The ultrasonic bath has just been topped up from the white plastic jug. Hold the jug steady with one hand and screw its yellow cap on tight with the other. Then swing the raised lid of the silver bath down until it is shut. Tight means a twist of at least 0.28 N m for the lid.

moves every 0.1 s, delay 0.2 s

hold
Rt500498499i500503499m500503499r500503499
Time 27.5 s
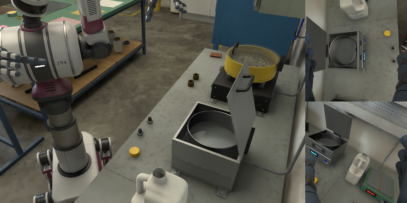C536 R409587416599511488494459409126t500425645i523574647m500574647r477574647e272570424 L511573486499575434423541549126t500576645i523426647m500426647r477426647e442531486

Rt500490494i500510495m500510495r500510495
Rt500481487i500520489m500520489r500520489
Rt500477482i500524484m500524484r500524484
Rt500480484i500519486m500519486r500519486
Rt500487489
hold
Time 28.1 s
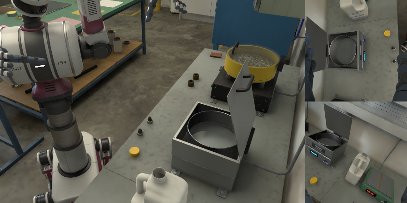C536 R409587416599511488494459409126t500407633i523595635m500595635r477595635e272570424 L511573486499575434423541549126t500576645i523426647m500426647r477426647e442531486

hold
hold
L500501500
L499507499503500502500
L498518499507501506500e503501497
L496529498511502510500e505501497
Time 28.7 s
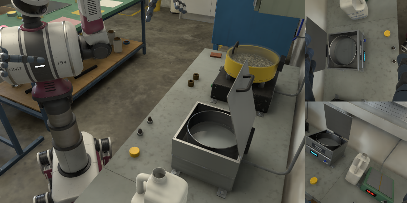C536 R409587416599511488494459409126t500398625i523601629m500601629r477601629e272570424 L511573486499575434423541549126t500576645i523426647m500426647r477426647e442531486

L493539500516503513500e507502494
L488547503521504515500e509503490
L484553507526506517500e511504489
L480556512530509517500e512505487
L478555519534513517500e513506486
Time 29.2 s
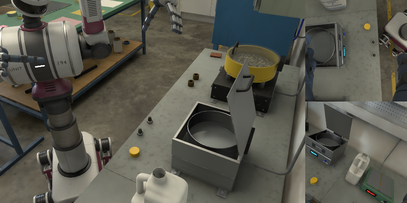C536 R409587416599511488494459409126t500398625i523601629m500601629r477601629e272570424 L507590487481587454420513558126t500576645i523426647m500426647r477426647e445532483

L478551527537518515500e514507484
L486546532538524512500e516509483
L502544533537531506500e520511483
L522546528532539501500e524513484
L535549516524546498500e527514484
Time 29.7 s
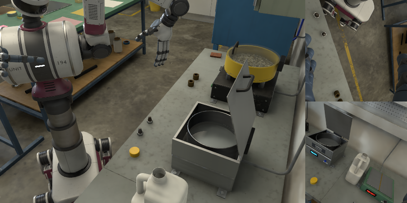C536 R409587416599511488494459409126t500398625i523601629m500601629r477601629e272570424 L496619500452585522443451566126t500576645i523426647m500426647r477426647e453536476

L540553499515550498500e526515485
L537558479505552501500e524515487
L528564460496552504500e523516489
L514570444487549508500e522515491
L495573430479545513500e522515493
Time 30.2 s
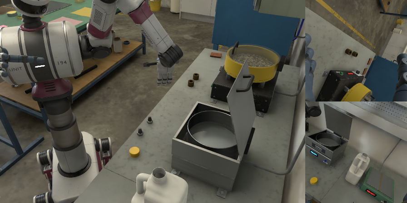C536 R409587416599511488494459409126t500398625i523601629m500601629r477601629e272570424 L514646505498565576500424565126t500576645i523426647m500426647r477426647e468544467

L474569424475540517500e522514495
L456559425474535520500e521513498
L445546433475529522500e519512500
L441532444477523522500e516510501
L445520456481518520500e514509502
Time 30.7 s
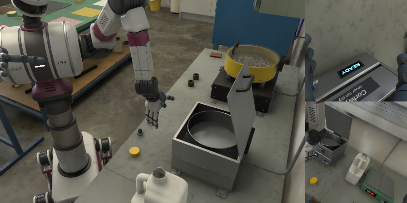C536 R409587416599511488494459409126t500398625i523601629m500601629r477601629e272570424 L508682468527590535567456560126t500576645i523426647m500426647r477426647e480553463

L455512468486513516500e511507502
L468506479490508511500e508505502
L483502489494504507500e506502502
Le503501502
hold
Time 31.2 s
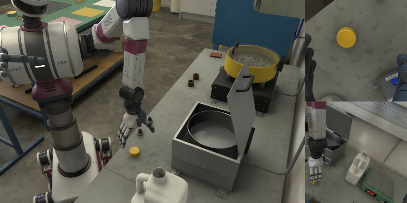C536 R409587416599511488494459409126t500398625i523601629m500601629r477601629e272570424 L481693446503600502591497542126t500576645i523426647m500426647r477426647e486558462

hold
hold
hold
R507510496502501501500t500502501i500498501m500498501r500498501 L500503500t500498500i500502500m500502500r500502500
R515521491503502502500t500510509i500489507m500489507r500489507 L499505500t500490500i500510500m500510500r500510500
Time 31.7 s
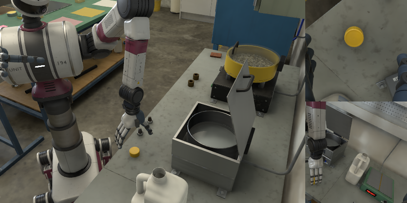C536 R409587416599511488494459409126t500398625i523601629m500601629r477601629e272570424 L479693445500600500591500541126t500576645i523426647m500426647r477426647e486558463

R522531485505503502500t500511510i500487508m500487508r500487508 L500507499t500488500i500512500m500512500r500512500
R526538482507504503500t500511509i500488508m500488508r500488508 L500509499t500489500i500511500m500511500r500511500
R529541482507505503500t500512509i500491506m500491506r500491506 L500510499t500492500i500511500m500511500r500511500
R530542482507505503500t500505503i500499500m500499500r500499500 L499510500t500493500i500511500m500511500r500511500e454508464
R530543482507505503500t500501501i500497502m500497502r500497502 L499510499t500494500i500511500m500511500r500511500e463510470
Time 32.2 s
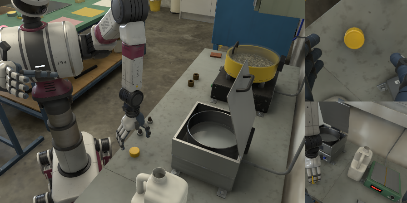C536 R420603409597517484490468406126t500410635i523586639m500586639r477586639e287574409 L479697445500600500591500541103t500562646i523441647m500441647r477441647e480560454

R528544481507505503500t500500501i500499501m500499501r500499501 L498510499t500494500i500511500m500511500r500511500e490511486
R530544482507505503500t500506504i500496503m500496503r500496503 L500512500t500493499i500511500m500511500r500511500e500511491
R532544483507506503500t500502501i500499500m500499500r500499500 L500513501t500492499i500504500m500504500r500504500e494513487
R529544482506506503500t500503502i500499501m500499501r500499501 L499512500t500491500i500504500m500504500r500504500e490513486
R528544482506506503500 L499511500t500490500e490513487
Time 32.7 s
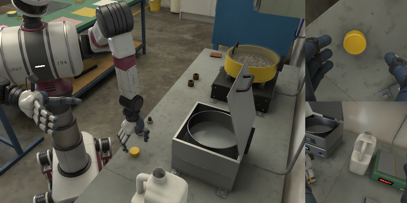C536 R435625400595524479484478404126t500414638i523584641m500584641r477584641e304583397 L479703445500600500591500541080t500554645i523456647m500456647r477456647e471565445

R529544483507506503500 L500511501t500499500e492513489
R530544484507506503500 L501511500t500495499i500505499m500505499r500505499e494512490
R529545484506506503500 L500510500i500501500m500501500r500501500e494511491
R528545483506506503500 L499508500t500496500e494510492
R528545484506507502500 L500507500e497509494
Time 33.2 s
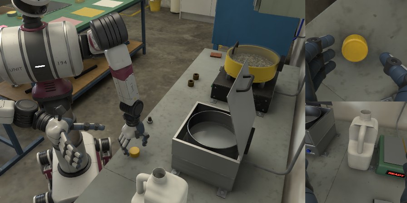C536 R451649391590532472475489404126t500415639i523583641m500583641r477583641e325598390 L479709444500600500591500541068t500546645i523460646m500460646r477460646e466572439

R528544485506507502500 L500507500t500496500i500503500m500503500r500503500e497508494
R527543486506506502500 L500506500t500498500i500501500m500501500r500501500e496507495
R524539487505505502500 L500505500t500493499i500504499m500504499r500504499e497506496
R517531490 L500504500t500495500i500505500m500505500r500505500e499505498
R512521493 L500503500t500495500e499503498
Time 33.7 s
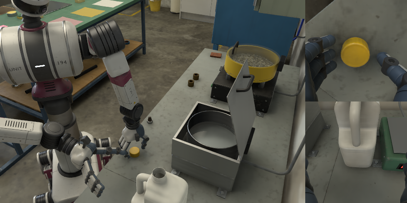C536 R466673383586540467465499407126t500415640i523583641m500583641r477583641e344615390 L478713444500600500591500541063t500542645i523461647m500461647r477461647e464577435

R506511496500501500500 Lt500496500i500502500m500502500r500502500e499502499
Lt500490498i500505499m500505499r500505499
Lt500498500i500502500m500502500r500502500
Lt500494500i500504500m500504500r500504500
Li500504501m500504501r500504501
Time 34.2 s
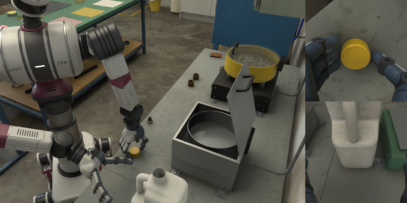C536 R471681381585541466463500407126t500415640i523583641m500583641r477583641e350623393 L478714444500600500591500541048t500533644i523467646m500467646r477467646e463578434

Li500505500m500505500r500505500
Lt500502500i500505500m500499500r500505500
Li500505500m500499500r500505500
Li500505500r500505500
Li500505500r500505500
Li500505500r500505500
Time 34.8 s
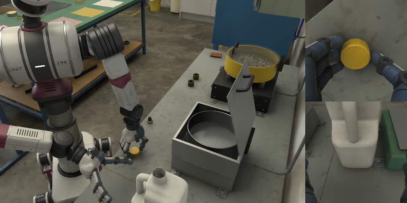C536 R471681381585541466463500407126t500415640i523583641m500583641r477583641e350623393 L478714444500600500591500541047t500532645i523474647m500468647r477474647e463578434

Li500505500r500505500
Li500505500r500505500
Li500505500r500500499
Li500505500r500499500
Lt500498500i500501500m500502500r500502500
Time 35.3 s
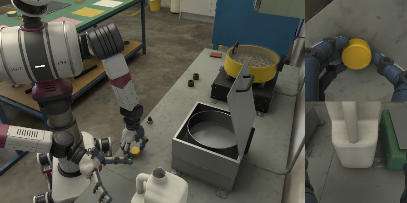C536 R471681380585541466463500407126t500415640i523583641m500583641r477583641e350622393 L478714444500600500591500541048t500533645i523481647m500468647r477480647e463578434

Lt500492499i500503499m500505499r500505499
Lt500491499i500503498r500506499
Lt500490498i500505498m500504499
Lt500490498m500504499r500506498
Lt500489498i500506498m500505499r500507498
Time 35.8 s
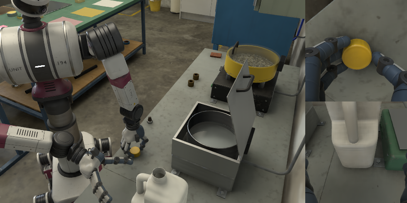C536 R471681380585541466463500407126t500415640i523583641m500583641r477583641e350622393 L478714444500600500591500541045t500532645i523482647m500470646r477481647e463578434

hold
R501501500t500502501i500498501m500498501r500498501 L500498500
R506502499t500505503i500496502m500496502r500496502 L500489500
R513505497500501500500t500501501i500498501m500498501r500498501 L500477500500498500500
R518507496t500505503i500496502m500496502r500496502 L500468500500488500500
R520508495500502500500t500501500i500499500m500499500r500499500 L500464499500476500500
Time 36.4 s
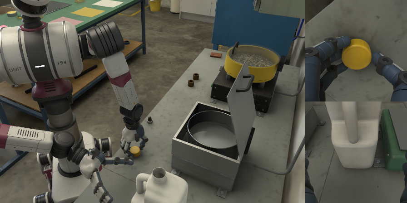C536 R472681380585541466463500407126t500417640i523582642m500582642r477582642e351623393 L478712444500600500591500541043t500532645i523483646m500471646r477481647e464576436

R522509493500502500500 L501462498500468500500t500488497i500507498m500505499r500508498
R523511491500502500500t500499499i500501499m500501499r500501499 L501460497500466500500t500487497i500508498m500506499r500509498
R522510491i500501500m500501500r500501500 L500460496501465500500t500485496m500507499r500510497
R519509492t500501501i500499501m500499501r500499501 L500461494501465500500
R516508493t500503501i500500501m500500501r500500501 L501461493500465500500
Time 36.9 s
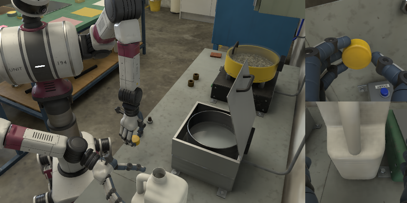C536 R483686377584541463460500408126t500419641i523580643m500580643r477580643e362628398 L479692443500600499566500575043t500532645i523483646m500471646r477481647e478556458

R513506494t500502502i500498502m500498502r500498502 L502461492500465500500
R510505496t500503501i500499500m500499500r500499500 L503462490500465500500
R507504496t500508504i500495502m500495502r500495502 L503462488500465500500
Rt500504502i500493502m500493502r500493502 L503463486500465500500
R501500499i500496502m500496502r500496502 L504463484500465500500
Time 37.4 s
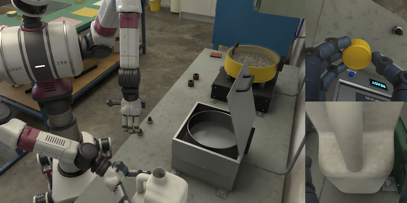C536 R491690373584541463460500409126t500420643i523579644m500579644r477579644e371632404 L480671440500600500505500600043t500531645i523483647m500471646r477481647e477543478

Rt500501500i500497501m500497501r500497501 L505465482500465500500
Rt500502501i500493501m500493501r500493501 L506466480500465500500
Rt500502500 L507468477501465500500
Rt500502500i500495500m500495500r500495500 L508470474501465500500
Rt500505500i500496500m500496500r500496500 L508473472500465500500
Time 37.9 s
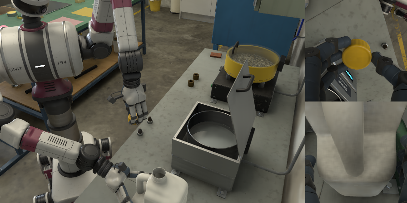C536 R492690373584541463459500409126t500425645i523571647m500571647r477571647e373633405 L482651431500600500443500582043t500531645i523483647m500471646r477481647e466536484

Ri500496500m500496500r500496500 L509476470500465500500
Rt500504500i500495500m500496500r500496500 L510480467500466499500
Rt500504500i500501500m500501500r500496500 L511483465500466499500
Rt500504500m500501500r500496500 L510487464500465500500
Rt500500499i500499500m500499500r500501500 L511491463500465500500
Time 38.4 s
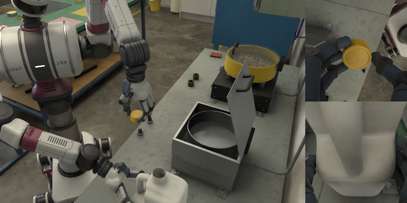C536 R492690372583541463459500409116t500431645i523564647m500564647r477563647e372633405 L487637415500600500405500530043t500531645i523483647m500471646r477481647e455537475

Rt500505502i500494501m500495501r500497501 L512495462500465499500
Rt500512503i500491501m500492501r500492501 L511499461500465499500
Rt500517504i500491502m500491502r500490502 L511503461499465499500
Rt500516503i500491502 L512507462499465499500
Rt500517502i500490501m500491501r500490501 L512510463500465499500
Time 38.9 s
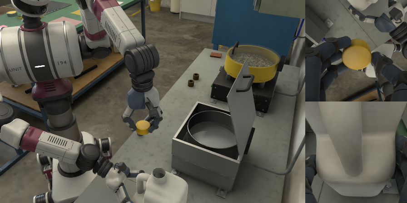C536 R492690373583541463459500409113t500433645i523564646m500563647r477561647e372632405 L493632395500600501406500465043t500531645i523483647m500471646r477481647e451547456

Rm500490501 L511513464500465499500
L509515467499467499500
L508516471499471500500
L507515478499482500500
L506513484
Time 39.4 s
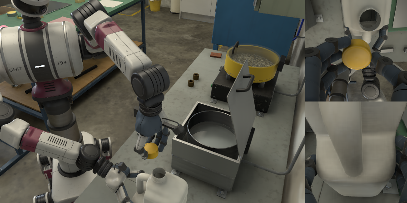C536 R492690372583541463459500409111t500434645i523564646m500563647r477561647e372632405 L498638376500600501446501416043t500531645i523483647m500471646r477481647e454565440

L503507491
L501502497500500500500
hold
hold
Lt500482495i500509497m500508498r500511496
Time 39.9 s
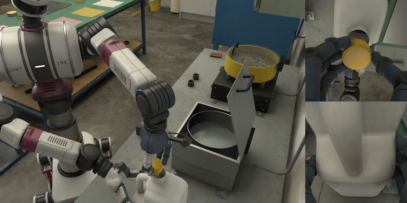C536 R492690373583541463459500409111t500434645i523564646m500563647r477561647e373632405 L501643368500600500460500408043t500531645i523483647m500471646r477481647e459575435

L501500499t500478493i500512496m500511498r500514495
L503500498t500477493
L505501498t500476493i500512496m500512498r500515495
L505502498
L505502498499499500500
L505502498
